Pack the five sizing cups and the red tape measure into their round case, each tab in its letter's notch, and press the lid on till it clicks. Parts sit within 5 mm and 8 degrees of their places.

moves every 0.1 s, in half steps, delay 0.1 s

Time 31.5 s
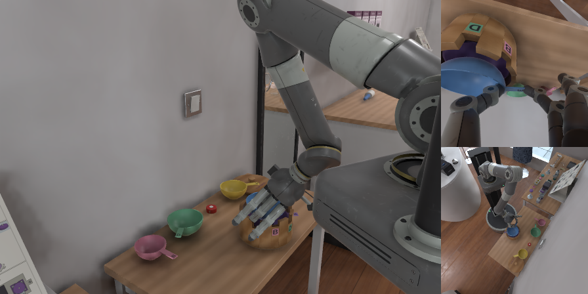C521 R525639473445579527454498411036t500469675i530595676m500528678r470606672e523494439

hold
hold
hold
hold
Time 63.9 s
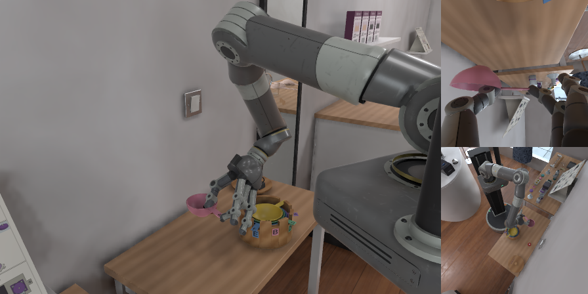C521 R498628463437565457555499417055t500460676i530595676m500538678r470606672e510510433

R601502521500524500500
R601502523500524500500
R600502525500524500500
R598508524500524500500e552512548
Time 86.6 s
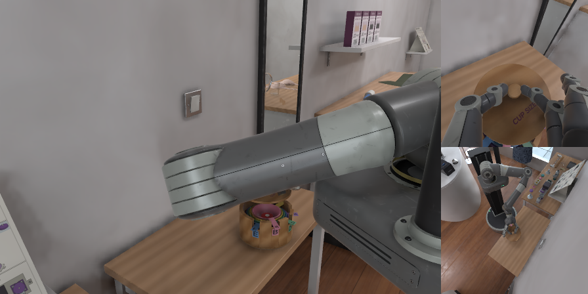C521 R533629499486563577597495522022t500476675i530599675m500521677r470605672e491560368

R502534458e505500465
R501530481e501498492
R502520494e499498504
R500508500e499498504
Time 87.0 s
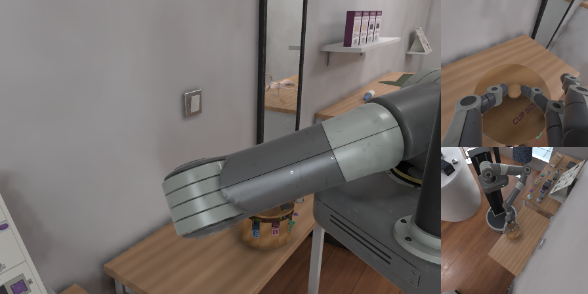C521 R534635491486563577597495522022t500476675i530599675m500521677r470605672e492562358

Re497496501
hold
hold
hold
R500504500
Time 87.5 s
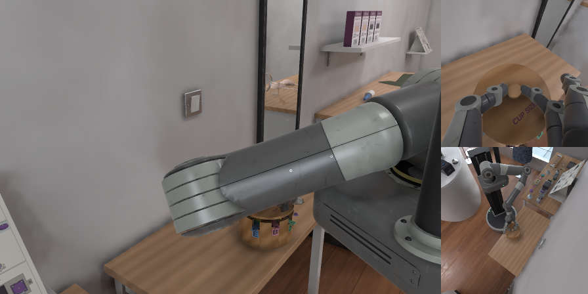C521 R533635491486563577597495522022t500476675i530599675m500521677r470605672e492561359

R500510500
R502512501e499502504
R500510500e496492509
R500508500e498496506
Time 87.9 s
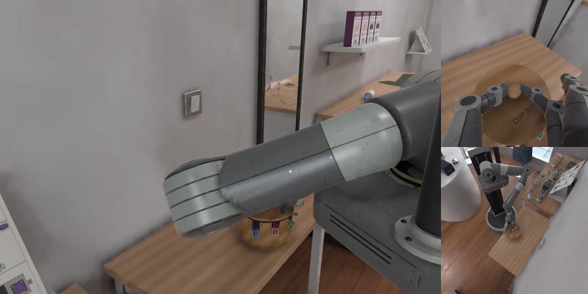C521 R534638491486563577597495522022t500476675i530599675m500521677r470605672e492562359

R500508500e499500502
R501508498e500502500
R501510498
R501512498e499500504
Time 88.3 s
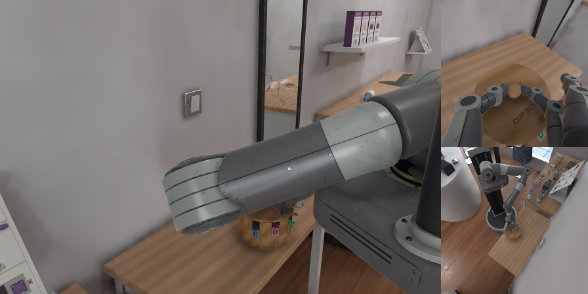C521 R533638491486562577598495522022t500476675i530599675m500521677r470605672e492562360

R501514498e496494509
R500516500m500465484r500503498e498498510
R500516500
Rm500463483
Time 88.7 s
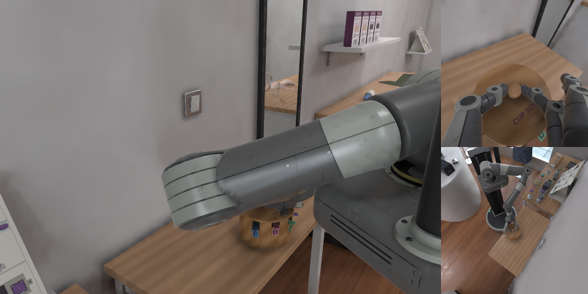C521 R533639491486562577598495521022t500476675i530599675m500521677r470605672e491560361

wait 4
R500510500e503510497
R500504500e503510493
R500498500e501504496
R500494500
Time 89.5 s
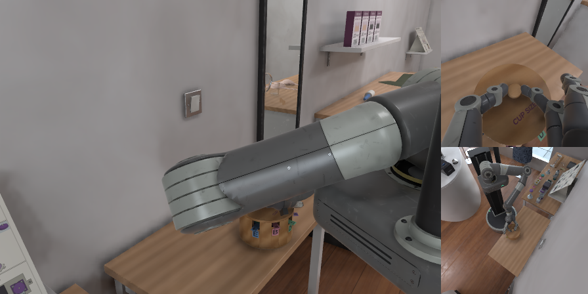C521 R533638491486563577598495522022t500476675i530599675m500521677r470605672e492561360

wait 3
Rt500512496m500480493r500501499
Rt500500499m500499500r500501500
R500498500t500499500m500501500
R500498500500500500500t500498500m500502500r500502499
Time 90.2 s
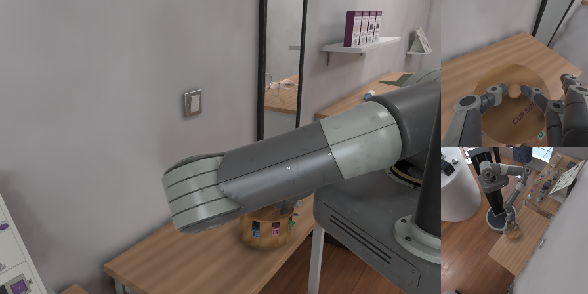C521 R533638491486563577598495522024t500475675i530599675m500522678r470604673e492561360

Rt500497500m500503500r500501500
R501496498t500492500i500507496m500509499r500505496
R501484498t500486500i500514491m500514499r500510493e502502490
R500466500t500489500i500514491m500511500r500512491e506510479
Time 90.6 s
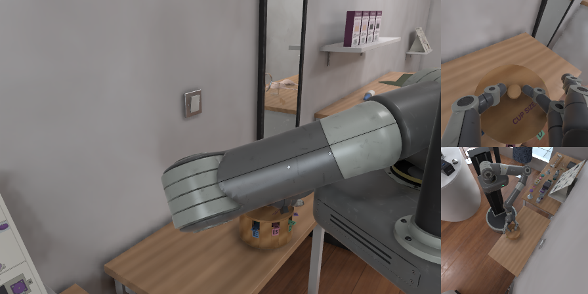C521 R534637491487563577598495521036t500469675i530603673m500529678r470606672e492561360

R500438500i500514490r500510493e506504474
R502416501i500512490r500511491e497476486
R500410500i500509492
R502418501i500506495
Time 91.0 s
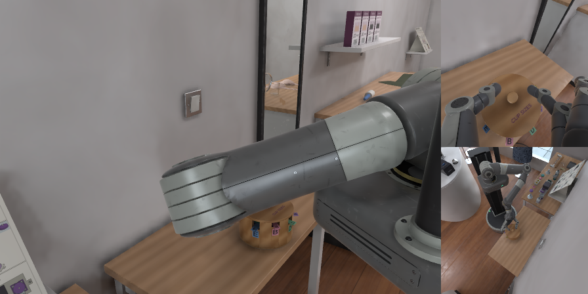C521 R533622491487563577598495522053t500461675i530620661m500537678r470619662e492559356

R502442501r500504497
R501464503
R499484502
R500496500r500501499
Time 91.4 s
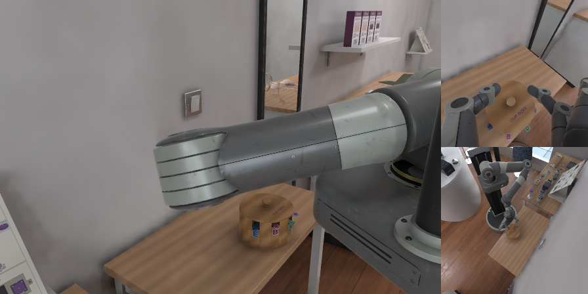C521 R534610491487563577598495521053t500460675i530625657m500537678r470624658e490549357

hold
hold
hold
hold
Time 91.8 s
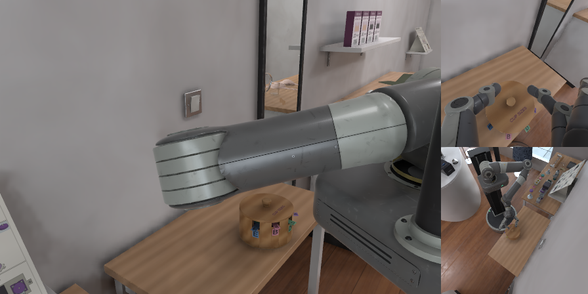C521 R534610491487563577598495522053t500460675i530625657m500537678r470623658e490549356

hold
hold
hold
hold
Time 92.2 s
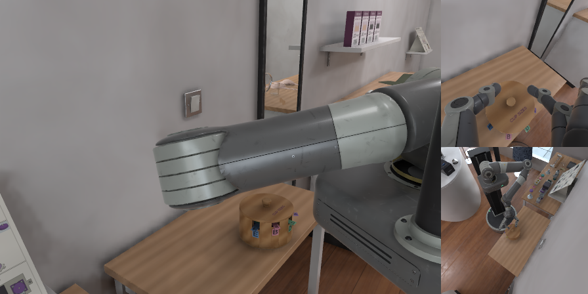C521 R534610491487563577598495522053t500460675i530625657m500537678r470623658e490549356

done
